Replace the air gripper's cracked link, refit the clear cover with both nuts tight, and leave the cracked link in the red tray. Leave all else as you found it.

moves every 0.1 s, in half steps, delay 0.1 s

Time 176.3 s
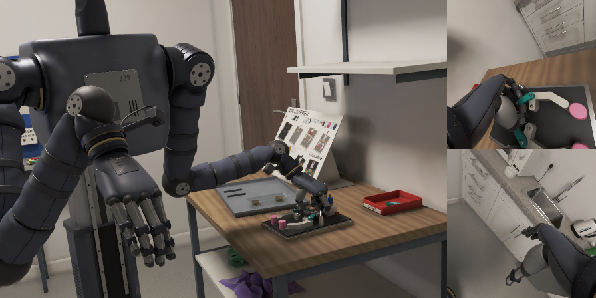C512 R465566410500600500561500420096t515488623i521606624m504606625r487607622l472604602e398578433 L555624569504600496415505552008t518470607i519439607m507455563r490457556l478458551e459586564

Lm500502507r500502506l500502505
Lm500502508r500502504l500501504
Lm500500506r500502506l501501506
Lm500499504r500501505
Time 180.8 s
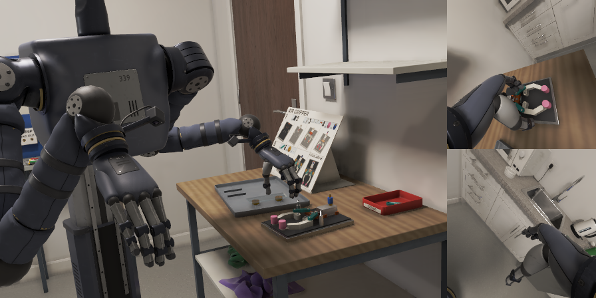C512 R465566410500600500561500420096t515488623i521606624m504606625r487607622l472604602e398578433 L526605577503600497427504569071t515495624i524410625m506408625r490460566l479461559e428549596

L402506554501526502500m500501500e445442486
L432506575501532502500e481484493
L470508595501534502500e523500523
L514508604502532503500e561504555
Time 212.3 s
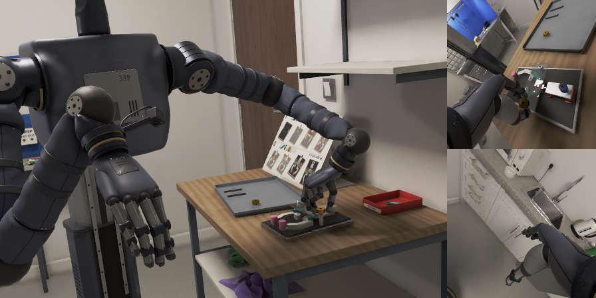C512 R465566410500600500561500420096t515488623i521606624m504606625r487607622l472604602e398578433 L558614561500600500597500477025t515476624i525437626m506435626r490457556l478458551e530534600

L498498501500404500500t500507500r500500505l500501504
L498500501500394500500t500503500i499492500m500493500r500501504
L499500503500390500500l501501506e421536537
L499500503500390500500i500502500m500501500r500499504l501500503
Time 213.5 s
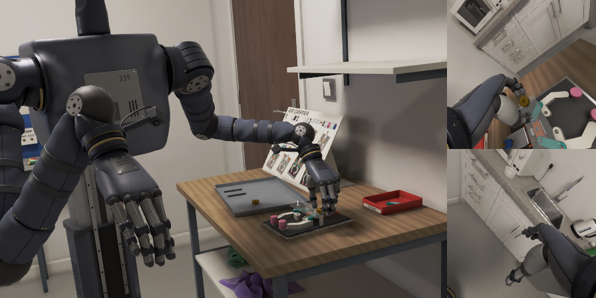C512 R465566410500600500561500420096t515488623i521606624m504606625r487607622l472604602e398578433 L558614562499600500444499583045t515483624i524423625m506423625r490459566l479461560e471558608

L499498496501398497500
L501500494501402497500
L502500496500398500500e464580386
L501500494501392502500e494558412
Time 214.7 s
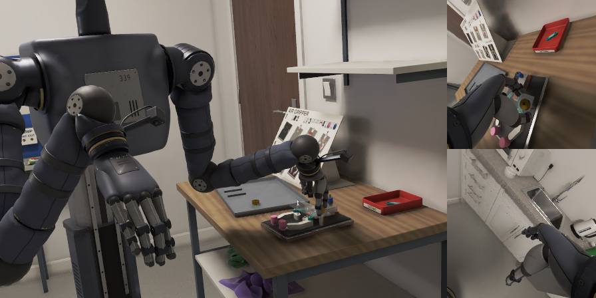C512 R466566410500600500561500420096t515488623i521606624m504606625r487607622l472604602e398578433 L558614562501600500478500402044t515483624i524424625m506424625r490459566l479461560e479587566

L498502494501434502500t500496500i500504500m500505500e543502343
L498502494501452502500t500496500i500504500m500505500e541490393
L501500497501470502500t500496500i500504500m500505500
L502500499501488502500t500496500i500504500m500505500
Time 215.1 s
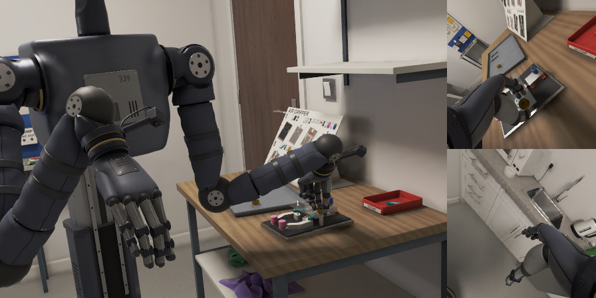C512 R465566409500600500561500420096t515488623i521606624m504606625r487607622l472604602e398578433 L558615561501600499531499405030t515476625i524431625m506432625r490459566l479461560e489589531

Lt500495500i500504500m500505500
Lt500495500i500504500m500505500
L500498500t500501500i500504500m500505500
Li500504500m500505500
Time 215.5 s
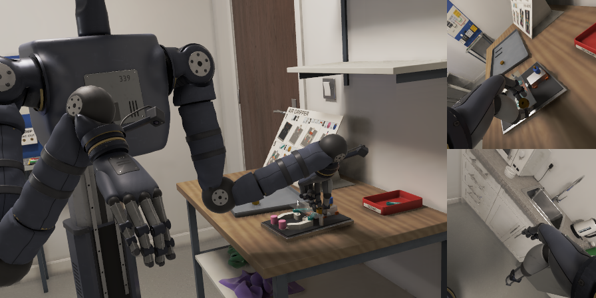C512 R465566410500600500561500420096t515488623i521606624m504606625r487607622l472604602e398578433 L558615561500600500534500406022t515473625i524435625m506437625r490459566l479461560e489589531

Lt500501499i500504500m500500499
L500500500500510500500i500504500m500499499
L502500499500526500500i500504501
L500500500500546500500i500505500e461508539
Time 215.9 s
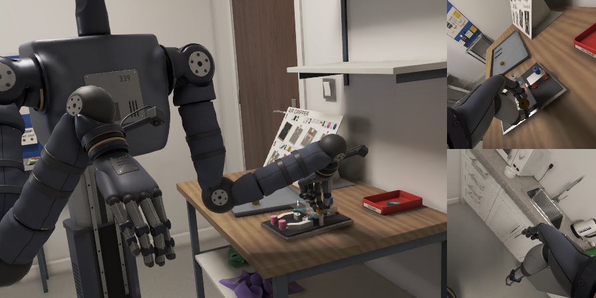C512 R465566410500600500561500420096t515488623i521606624m504606625r487607622l472604602e398578433 L558615562500600500531500405021t515475624i524440625m507438625r490459566l479461560e489589532

L499500498500564500500t500495500i499502499m500502500l500500499e445510569
L499500498500584500500t500490499i499503498m500504499r500500497l500500498
L500500500500600500500t500489498i498504498m500504499l501500497e419496598
L497498499500608500500t500488497i499506498m500505498r500500497
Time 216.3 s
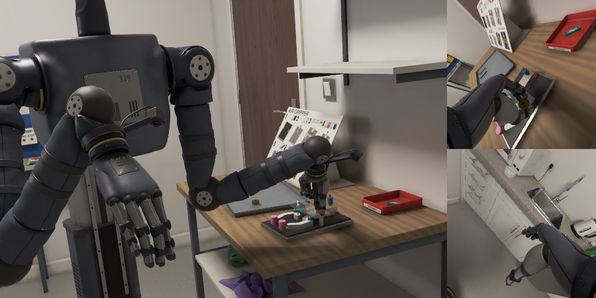C512 R465566410500600500561500420096t515488623i521606624m504606625r487607622l472604602e398578433 L559615562500600500476500403019t516473625i524440626m506438625r490459564l479461558e473590550

L498498501500610500500t500487496i499507497r500500497l501499497e425470625
L498500501499610498500t499486496i498509497m499507497
L498498501499612498500t499485496r500500497l500500498
L498498501500612500500t499484495i498510497m499508497r499500497l500500498e478414657
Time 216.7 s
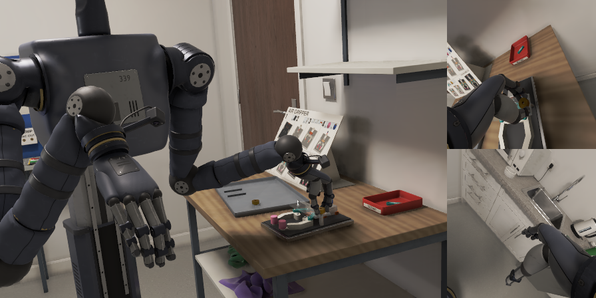C512 R465566409500600500561500420096t515488623i521606624m504606625r487607622l472604602e398578433 L558615561500600501418500443017t517472624i524440625m506439625r491460561l480460555e462585570

L498498501498610501500l500500498e502398653
L498498501498608501500r500499497l500499498e527386641
L499498503497606499500
L499498503497596499500e579366610
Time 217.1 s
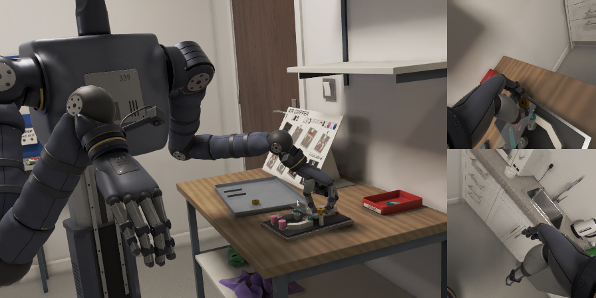C512 R466566410500600500561500420096t515488623i521606624m504606625r487607622l472604602e398578433 L558615561500600501405499532016t516470624i524440626m505438625r490459558l479460553e467557609

L499498503497584499500r499499499l500499499
L499500503500578500500t499486496m501509496e576422541
L501500504500578500500e550490502
L501498504500582500500r500498499l500499499e532544476
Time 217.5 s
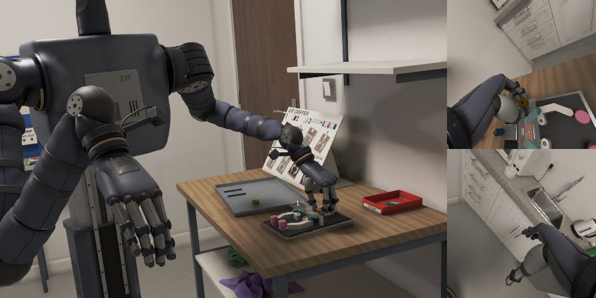C512 R466566410500600500561500420096t515488623i521606624m504606625r487607622l472604602e398578433 L558615561500600501437500577016t516470624i524440626m506438625r490458557l478459552e480540619

L501498504500588500500e537566463
L502500503500600500500e565550464
L502500503501608502500
L502500503501610502500
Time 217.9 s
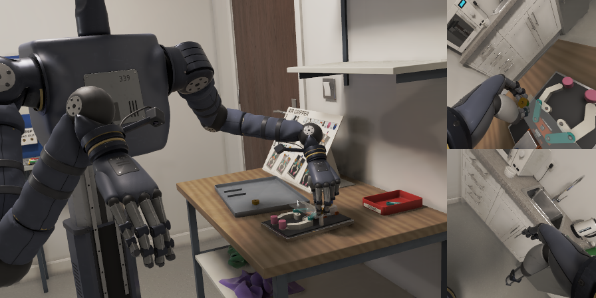C512 R465566409500600500561500420096t515488623i521606624m504606625r487607622l472604602e398578433 L558615561501600500498500600017t515471624i524440626m507438625r490457556l478458551e489550613

L502500503501612502500
L501498502501612502500
L503498501501610502500e601454471
L503500501500610500500t499487496i498507497m499507497e595446469
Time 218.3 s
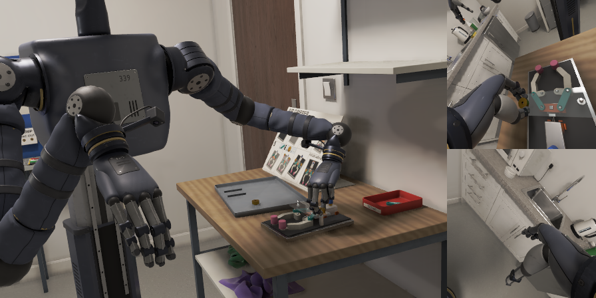C512 R465566410500600500561500420096t515488623i521606624m504606625r487607622l472604602e398578433 L558615561500600500572500569017t515471624i524441625m507439625r490457556l478458551e511545608

L503498501500606500500t499488497i499506498m499506498
L503498501500592500500t499486496m500507497
L503498501500576500500t500484495i498508497m500508497
L500498500500558500500
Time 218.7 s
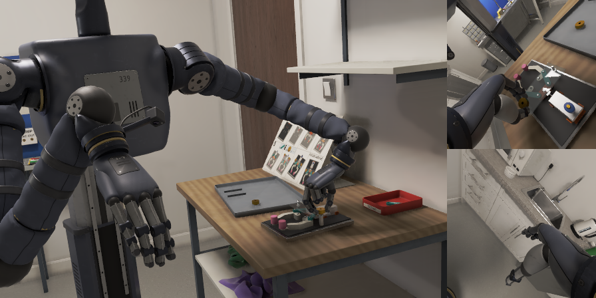C512 R465566410500600500561500420096t515488623i521606624m504606625r487607622l472604602e398578433 L558615562500600500600500499017t515471624i524440625m506439625r490457556l478458551e528535602

L500498500500540500500t500490497i499505498m500506498
L502498499500526500500t500498500i500501500m500501500
L502498499502512499500t500501500i501499500m500499500
L499498498502496499500t500502500i500498500m500498500
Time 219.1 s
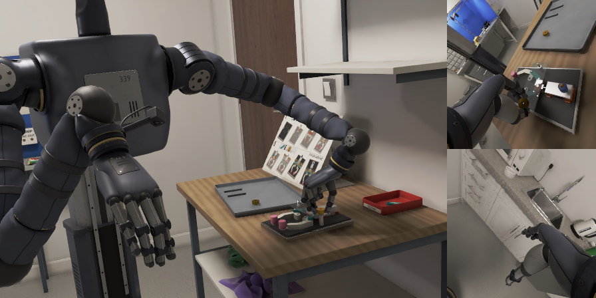C512 R465566410500600500561500420096t515488623i521606624m504606625r487607622l472604602e398578433 L558615562500600500594500466018t515472624i524440625m506438625r490457556l478458551e532532599

L500498500500476500500t500503500i500497500m500497500
L500498500498450501500t500505500i500493500m500494500r500501501l500500501
L500498500500426500500t500511500i500484499m500488500r500502504l500502504
L500498500500406500500t500508500i499486499r500501503l500501503e449530527
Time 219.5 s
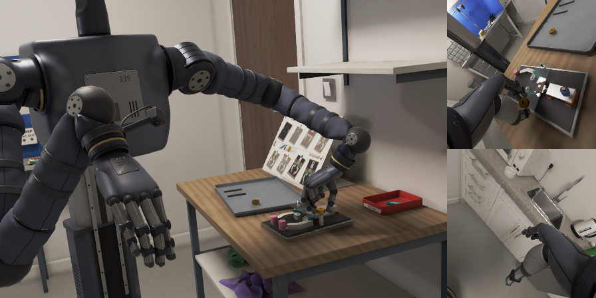C512 R466566410500600500561500420096t515488623i521606624m504606625r487607622l472604602e398578433 L558614561500600500600500491028t515476624i525433626m506433625r490457556l478458551e528536602

L498500501500394500500i499492500m500493500r500502506l500501504
L498500501500390500500i499499500r500501504
L498500501500390500500r500500504l501502504e411536536
L500500500499390498500i500501500r500500502
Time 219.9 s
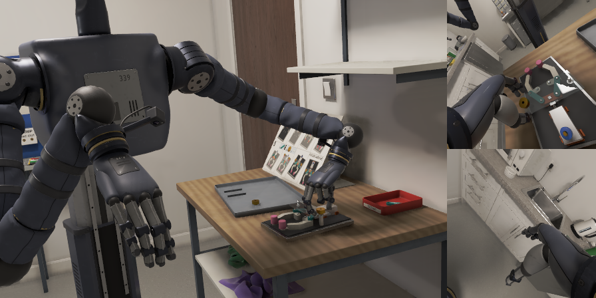C512 R466566410500600500561500420096t515488623i521606624m504606625r487607622l472604602e398578433 L558614561500600500583500556045t515483624i524422625m506424625r490459562l478460556e517542607

L500500500501390497500r500500502l501501503
L500498500500390500500r500500502e383546509
L499498498500390500500r500500502e381550496
L499500498500388500500r500501501
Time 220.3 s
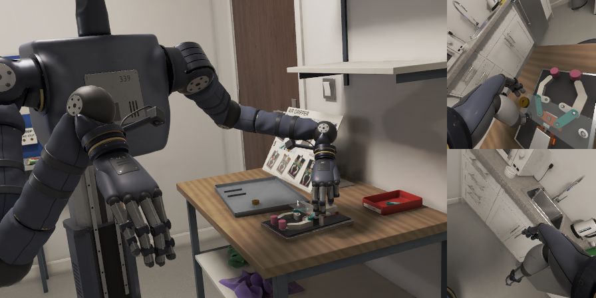C512 R465566410500600500561500420096t515488623i521606624m504606625r487607622l472604602e398578433 L558614562500600500504500600045t515483624i524423625m506423625r490459565l479461559e488552612

L499500498501388497500
L499500498501390497500e399540469
L499500496499392498500
L501500494499398498500
